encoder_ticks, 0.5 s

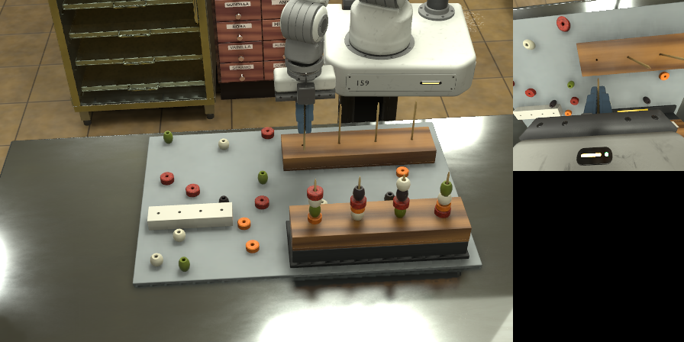R joints 23 18 119 2 41 -31, 474 -174 1025, 5 1 -100, -10 100 0, 3. Torso joints 554. Camera 1651 -162 1930, -75 -7 -65, -6 100 -4
2315,2252,3403,2073,2509,1698,3,554

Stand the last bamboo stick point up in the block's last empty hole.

2330,2233,3444,2075,2488,1681,0,554
